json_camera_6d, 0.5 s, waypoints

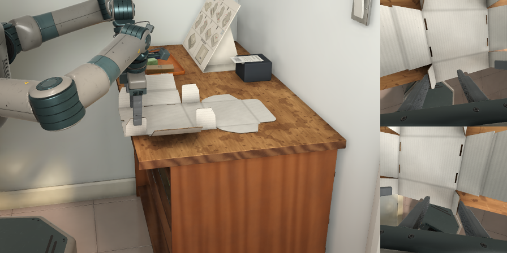R -161 -42 1568, -6 74 67, 20 67 -72, 70. L -202 -125 1750, 7 99 11, 19 9 -98, 70. Base. Camera 682, 0 -91 -41
{"right": {"position": [-0.161, -0.042, 1.568], "rotation": [0.979, -0.091, 0.182, 0.195, 0.670, -0.716], "gripper": 0.070}, "left": {"position": [-0.202, -0.125, 1.750], "rotation": [0.979, -0.086, 0.183, 0.190, 0.091, -0.977], "gripper": 0.070}, "base": [0.000, 0.000, 0.000]}

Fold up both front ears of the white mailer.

{"right": {"position": [-0.169, -0.039, 1.608], "rotation": [0.979, -0.085, 0.185, 0.169, 0.846, -0.505], "gripper": 0.026}, "left": {"position": [-0.196, -0.093, 1.726], "rotation": [0.979, -0.088, 0.182, 0.163, -0.182, -0.970], "gripper": 0.026}, "base": [0.000, 0.000, 0.000]}
